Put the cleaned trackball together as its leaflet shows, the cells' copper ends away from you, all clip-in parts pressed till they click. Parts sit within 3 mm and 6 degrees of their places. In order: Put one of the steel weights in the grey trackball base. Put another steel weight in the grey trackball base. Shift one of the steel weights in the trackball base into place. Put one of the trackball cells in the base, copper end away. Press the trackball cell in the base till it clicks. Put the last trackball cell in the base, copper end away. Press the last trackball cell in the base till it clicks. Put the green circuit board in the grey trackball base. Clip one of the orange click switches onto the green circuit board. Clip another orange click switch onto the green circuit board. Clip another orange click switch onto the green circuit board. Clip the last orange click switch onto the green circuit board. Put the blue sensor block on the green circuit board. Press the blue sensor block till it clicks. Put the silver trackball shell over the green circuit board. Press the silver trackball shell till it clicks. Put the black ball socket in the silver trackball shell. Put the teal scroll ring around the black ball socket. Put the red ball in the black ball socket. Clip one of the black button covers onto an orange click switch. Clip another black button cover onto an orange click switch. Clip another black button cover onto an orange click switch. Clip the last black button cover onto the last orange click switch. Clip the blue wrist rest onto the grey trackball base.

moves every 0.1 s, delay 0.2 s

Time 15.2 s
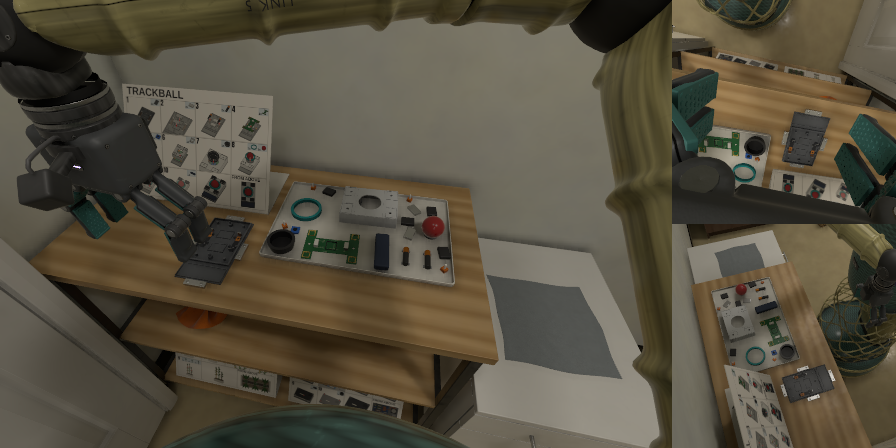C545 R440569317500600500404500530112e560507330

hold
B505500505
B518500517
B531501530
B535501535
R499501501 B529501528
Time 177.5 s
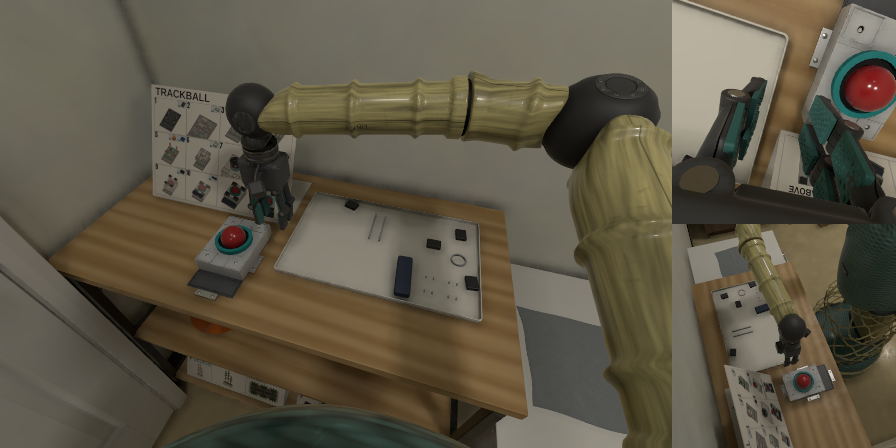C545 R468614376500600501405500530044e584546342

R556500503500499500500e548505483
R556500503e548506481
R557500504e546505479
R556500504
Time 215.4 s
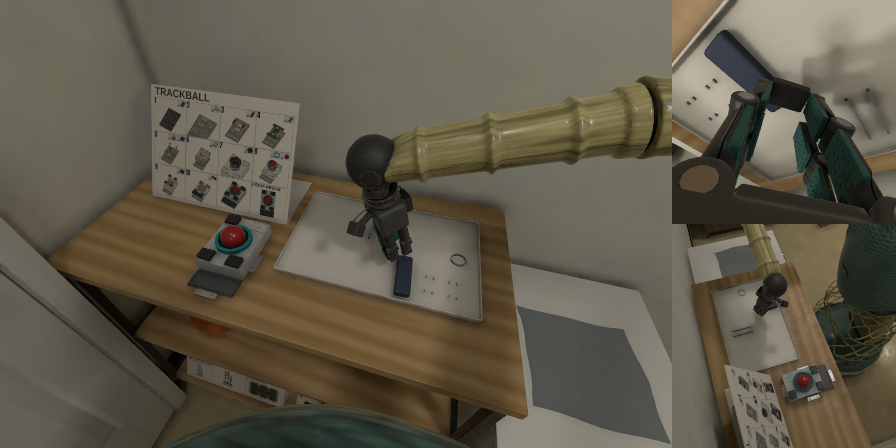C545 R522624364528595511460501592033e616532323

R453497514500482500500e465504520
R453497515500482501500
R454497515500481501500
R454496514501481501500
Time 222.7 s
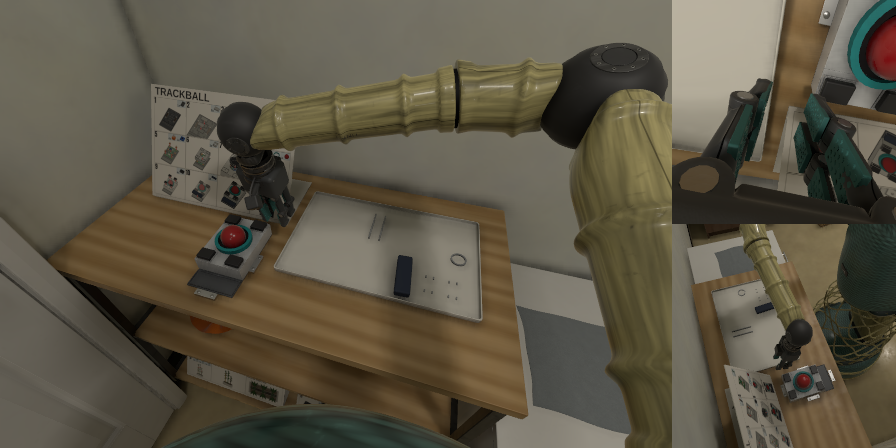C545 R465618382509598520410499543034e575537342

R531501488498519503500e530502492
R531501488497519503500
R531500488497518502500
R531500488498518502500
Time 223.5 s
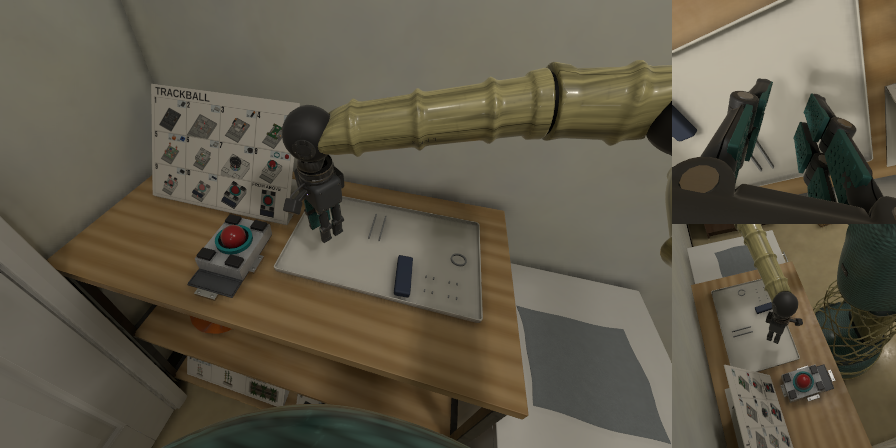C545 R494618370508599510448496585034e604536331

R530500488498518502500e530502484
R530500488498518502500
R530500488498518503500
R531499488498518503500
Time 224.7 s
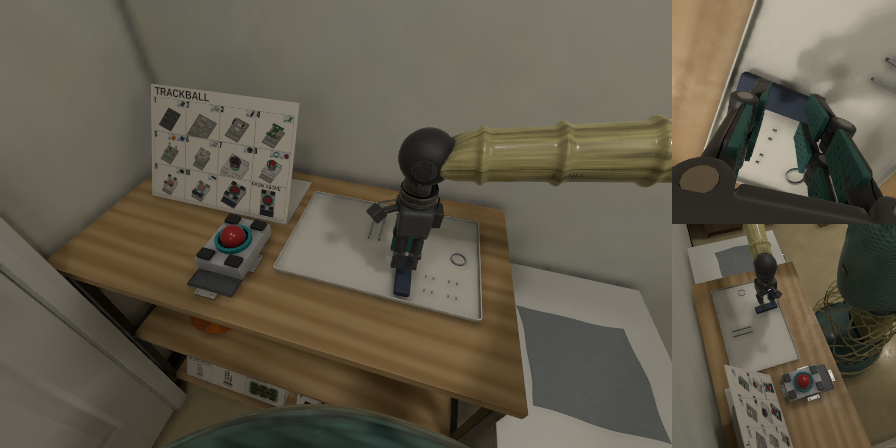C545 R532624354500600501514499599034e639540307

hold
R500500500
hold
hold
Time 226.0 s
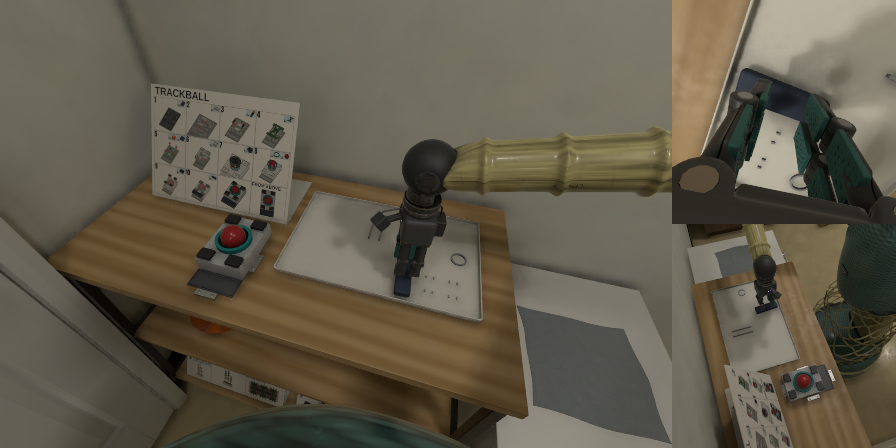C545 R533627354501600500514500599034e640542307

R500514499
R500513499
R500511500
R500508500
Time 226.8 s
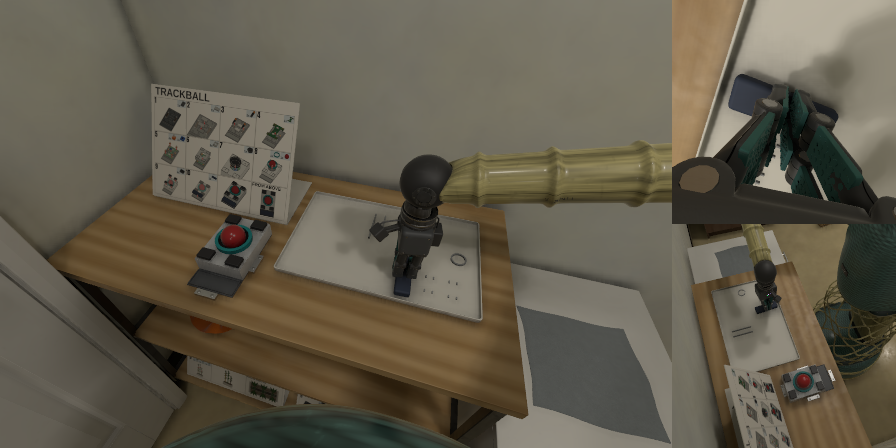C545 R533634354501600500514500599006e640545308

R503504509
R503504508
R502504505
R501503503
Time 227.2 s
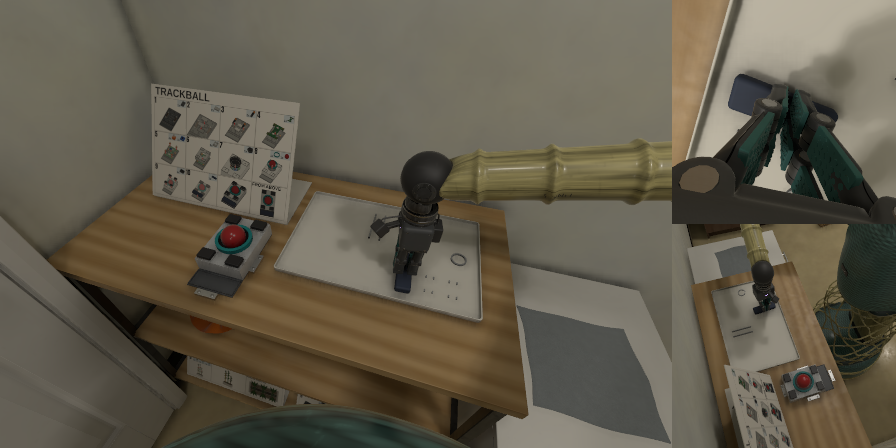C545 R534634356500600500514500599006e640545309

R500497501501502499500e501502500
R499492501501505499540e499497500
R498493500500507500540
R496498500500507500540
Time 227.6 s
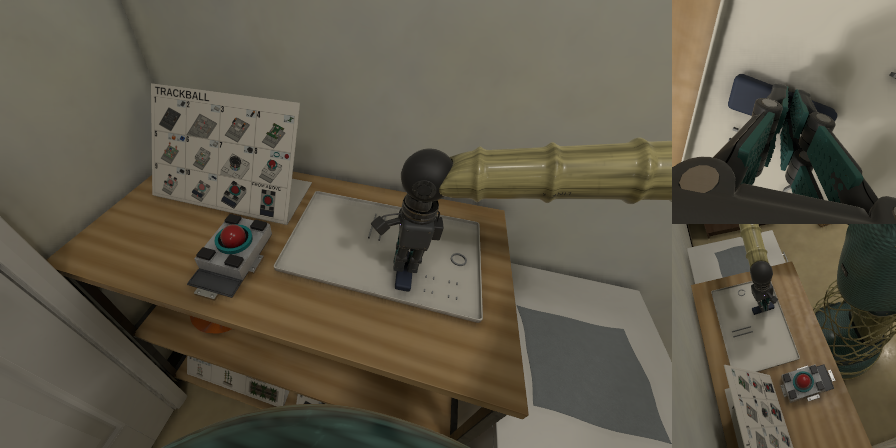C545 R534632357501600501518499598007e640545308

R497501500500504500540
R499501500500501500540
R500500500500500500540
R500500500500500500539
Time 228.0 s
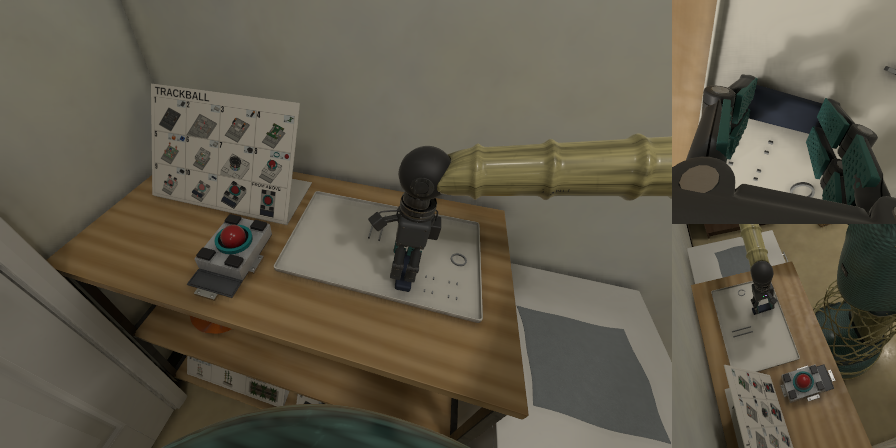C545 R533632357501600500524500597064e639544309

hold
hold
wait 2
R499508500
R499517500
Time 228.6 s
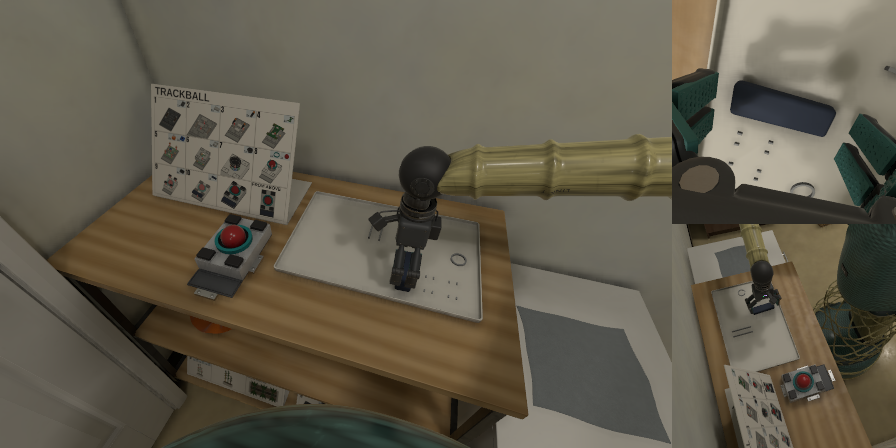C545 R533632357501600500524500597112e639544309

R500519500
R500514500
R500507500
hold
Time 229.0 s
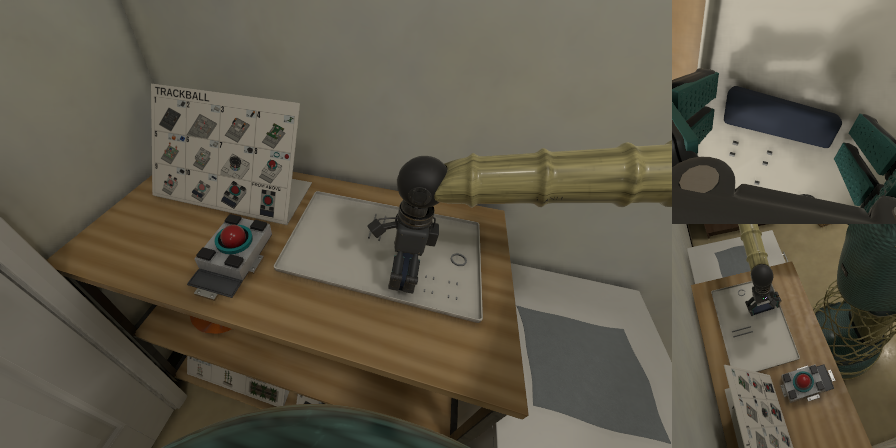C545 R533638357501600500524500597112e639547310

hold
R499500500500499500483
hold
hold
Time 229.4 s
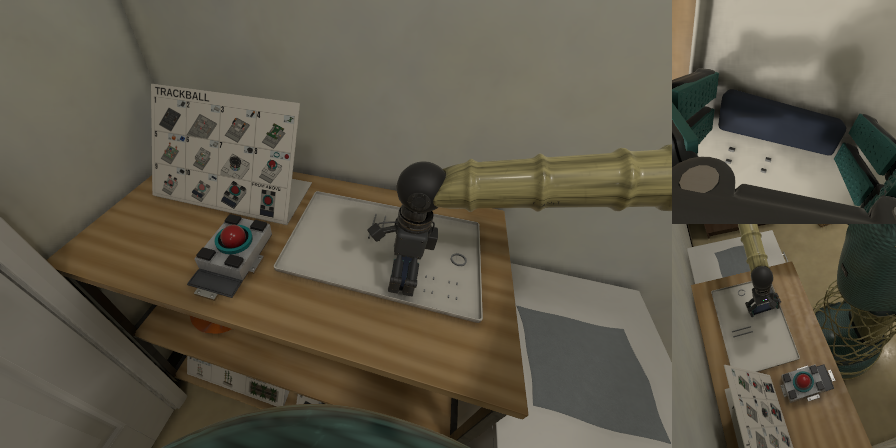C545 R533639357501600500524500597112e639548311

hold
hold
hold
R500491500
R500481500
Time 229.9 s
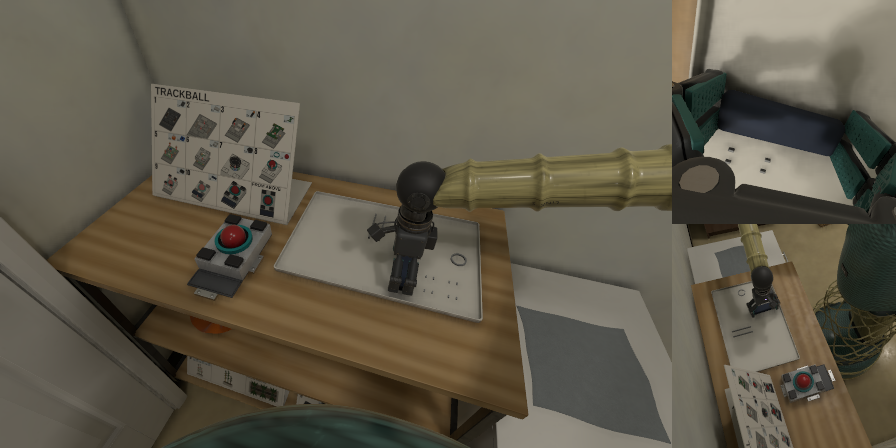C545 R533639357501600500523500597103e639548311

R500468500e502486493
R499460499e501482492
R494454499e497477494
R486453499e490475499
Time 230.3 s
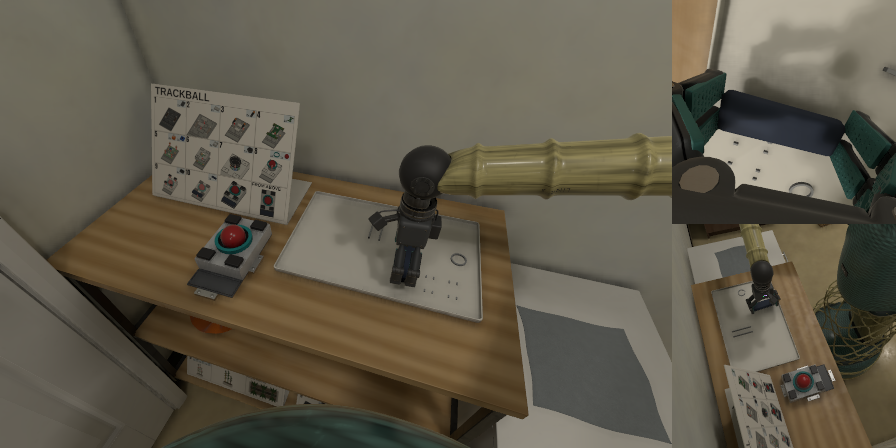C545 R533627357501600501523499597103e639542308

R473461498500495499500e481479509
R461472497500490499500
R456485497500486500500
R455494497500483500500
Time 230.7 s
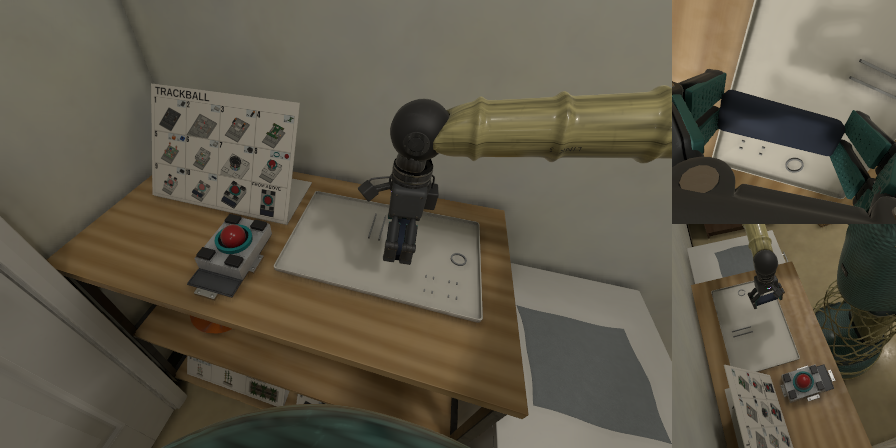C545 R525611357501600501518499598103e635534309

R458499497499481500500
R459500497500481501500
R460500497500482501500
R461500497500482500500e469504521
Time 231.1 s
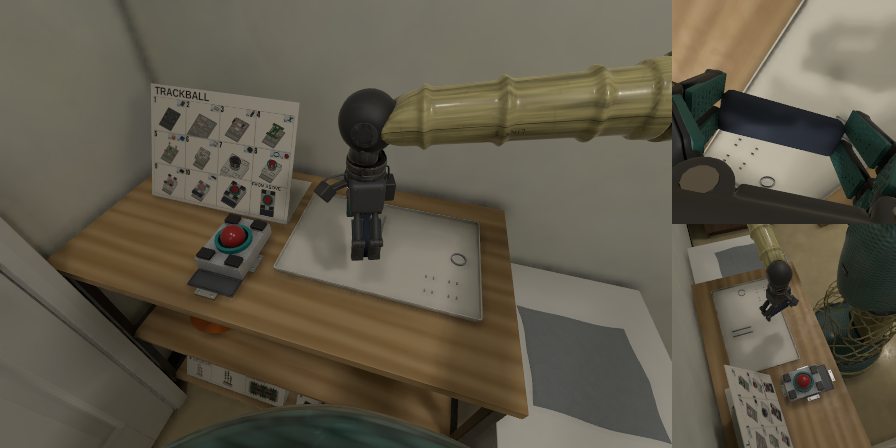C545 R506609356502600500493500600103e621531319

R460500497500481500500e468507521
R460500497500481501500
R461500496500482501500
R461499496500482500500
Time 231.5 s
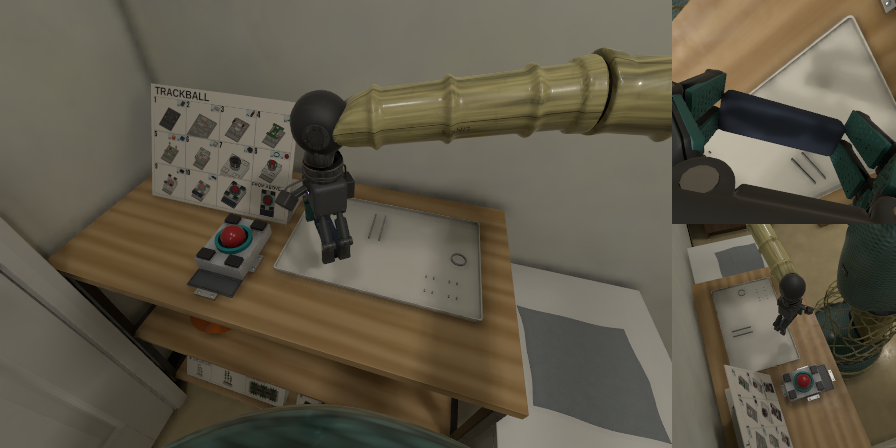C545 R489609354501600500465500594103e607532329

R460500497500481500500
R460500497500481500500
R461500497500482500500
R460499497500482501500
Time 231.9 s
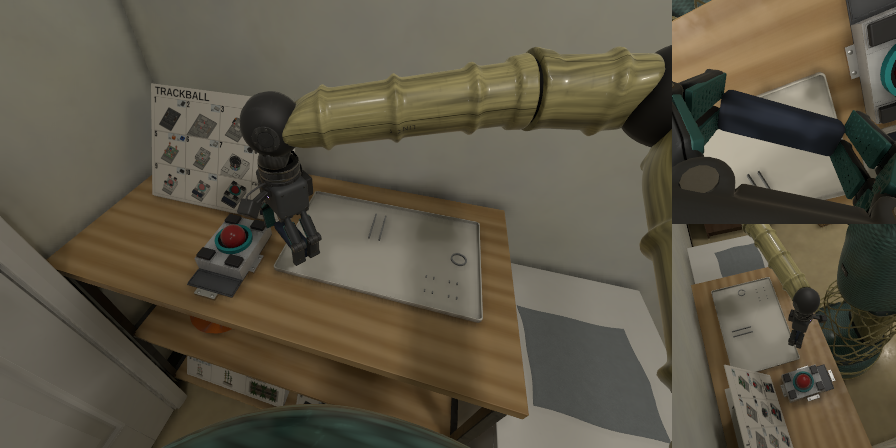C545 R472609353501600500441501580103e592534336

R460500497500481501500
R460500497501481500500
R460501496501482500500
R460502496500482501500
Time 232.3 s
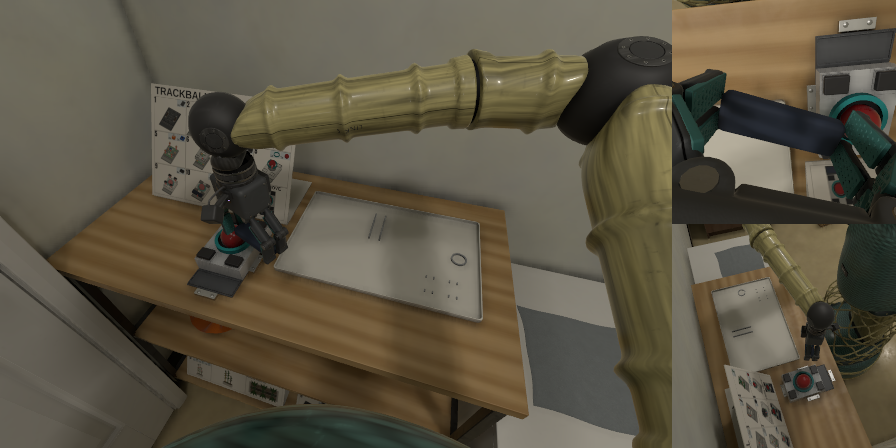C545 R455609352501600500421501561103e576536341

R458509496500482501500
R459518497500484500500e460518508
R466531497501489500500
R477542498501495501500
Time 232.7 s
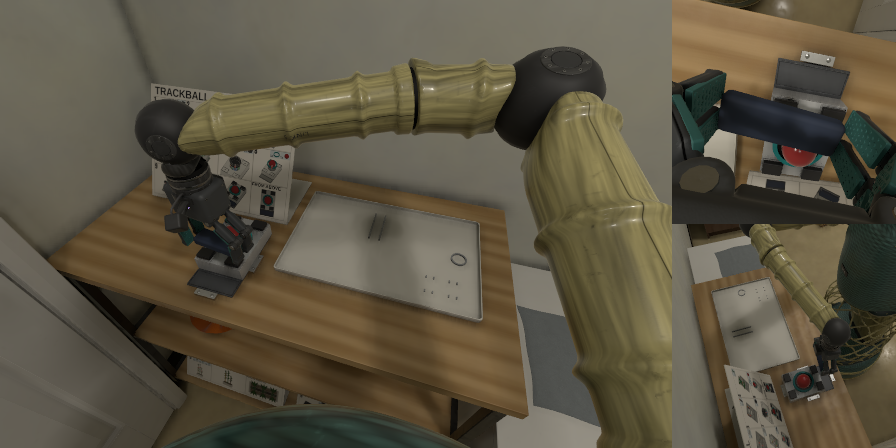C545 R437611351501600500407501538103e559539345

R490544499500498501500
R497539500
R500528501
R500518500
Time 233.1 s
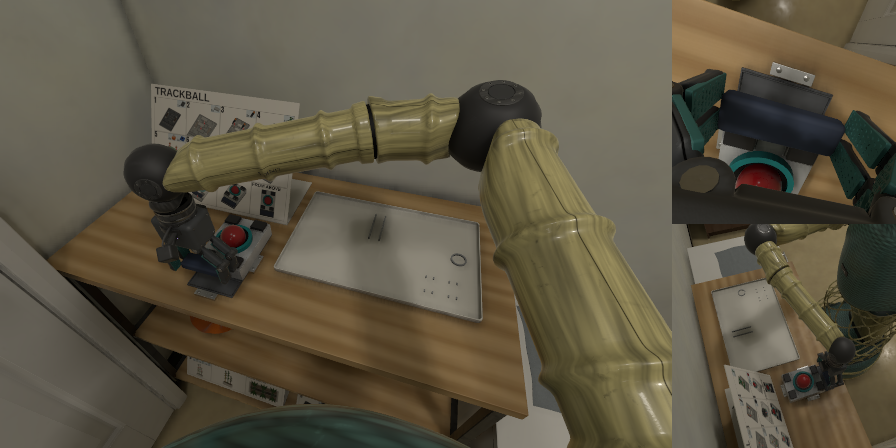C545 R429630350501600500405501530103e547552348

R501509499
hold
hold
hold
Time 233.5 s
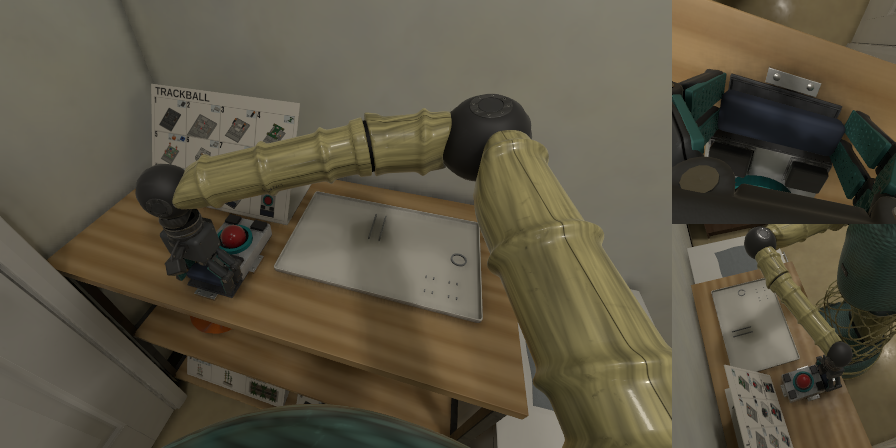C545 R429635350501600500405501530103e547554349

R500505500501500500500
R500511500502500500500
R500513500502500500500
R500511500
R501511501
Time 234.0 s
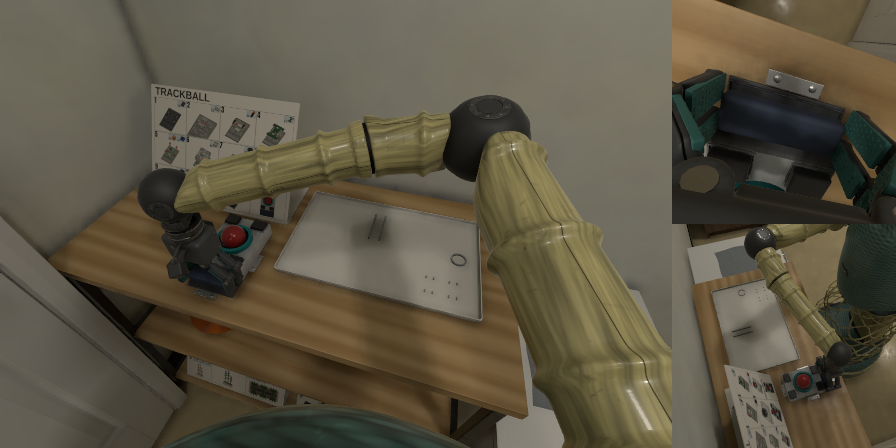C545 R429638350501600502405500530103e547555349

R501514501
R501513501
R500510501
R500504501
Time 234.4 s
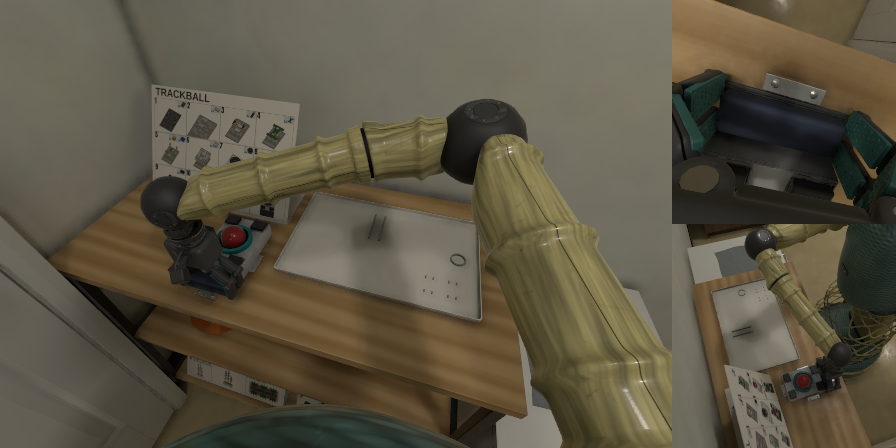C545 R429640350500600503405500530104e546556349

R501500501
R501499501
hold
hold
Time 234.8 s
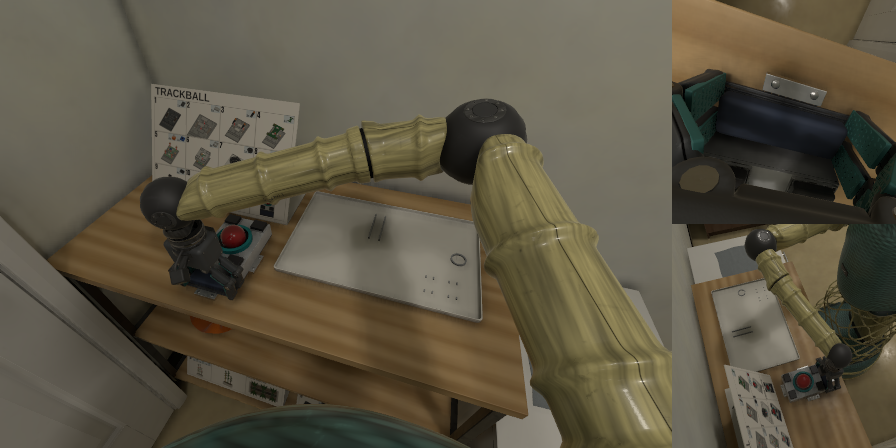C545 R429640350501600502405500530103e546556349

R500499501500500500510
R500499501500500500505
hold
hold
R500496499
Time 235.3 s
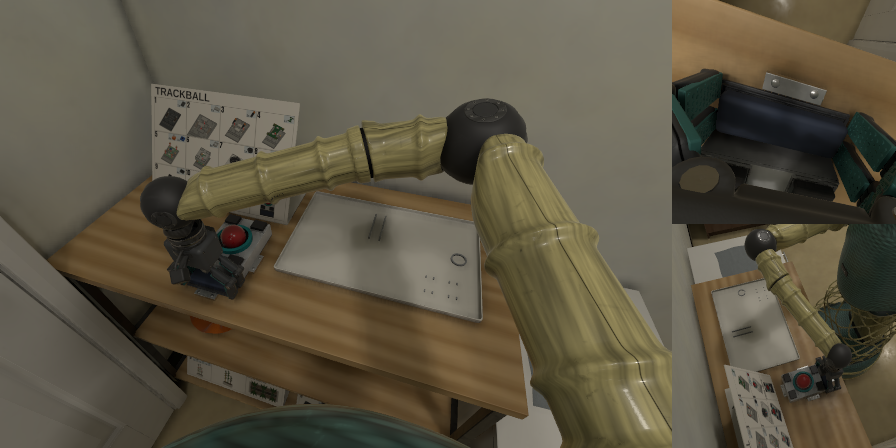C545 R429640350501600502405500530108e546556349

R500488499
R501478500
R501468500
R503462499
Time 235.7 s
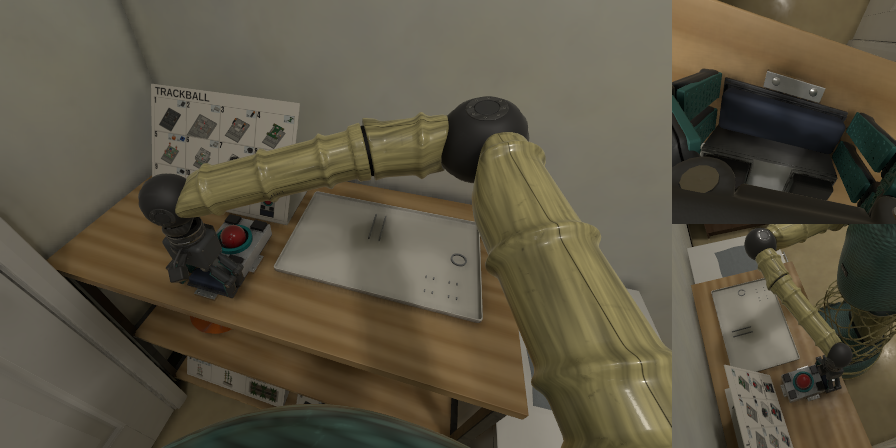C545 R429637350501600502405500530108e547553348

R509460496
R518465492
R530474487
R538485484
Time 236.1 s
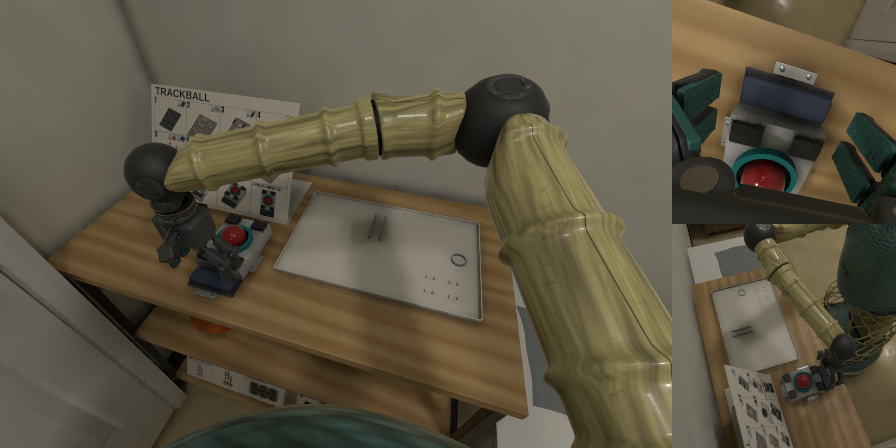C545 R431623349501600503405500530108e550546347

R542490483
R543492483e542495493
R543492482e542496492
R540493483e539496491
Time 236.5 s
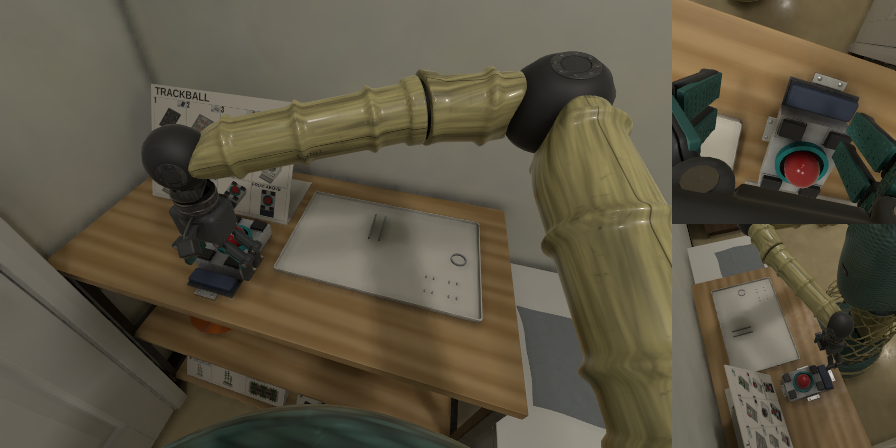C545 R448614342500600503405499530108e570540344

R536494485e534496491
R528496488e527497492
R519497492e518497494
R510498495e509499497
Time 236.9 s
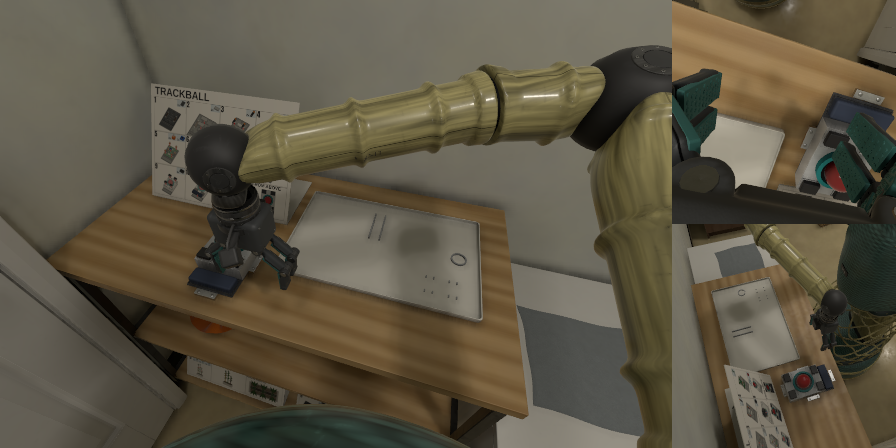C545 R463611336500600503405499530108e582538341

R504499499
hold
R500501500
hold
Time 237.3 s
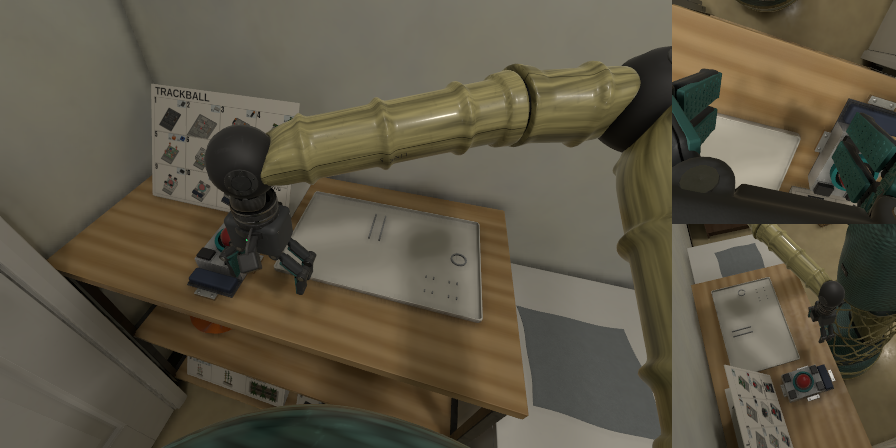C545 R468610334501600503405500530108e588537339

hold
hold
hold
hold
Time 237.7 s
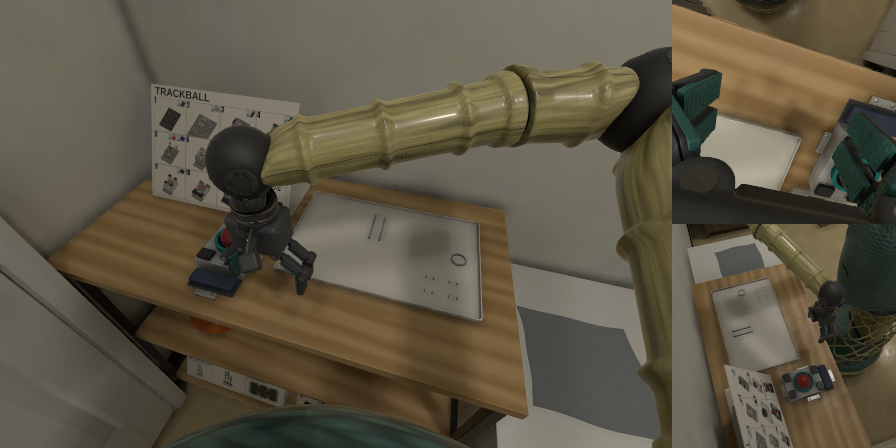C545 R468610333501600502405500530108e587537339

hold
hold
hold
hold
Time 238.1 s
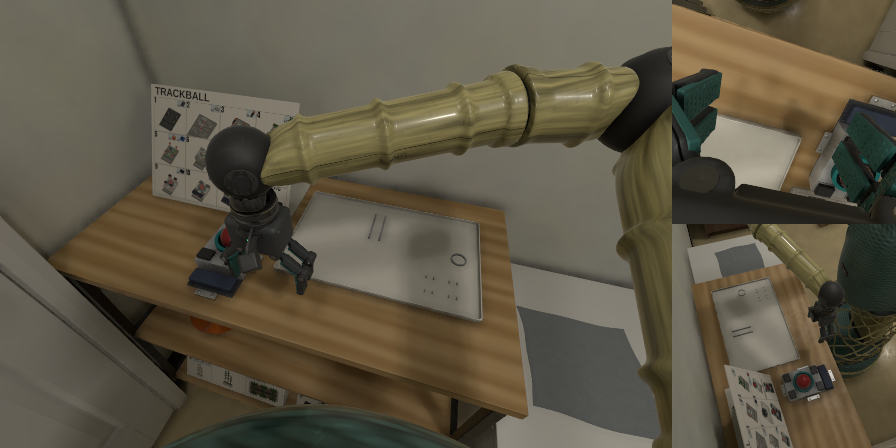C545 R468610334501600502405500530108e587537339

hold
hold
hold
hold
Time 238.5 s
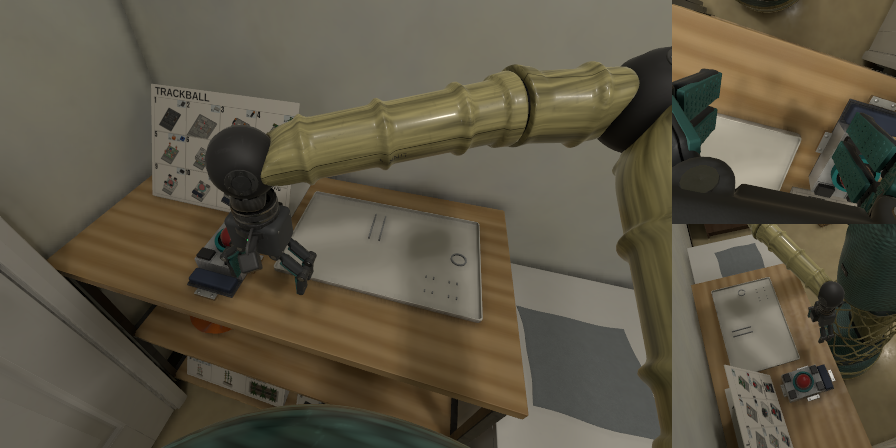C545 R468610334501600502405500530108e587537339

done
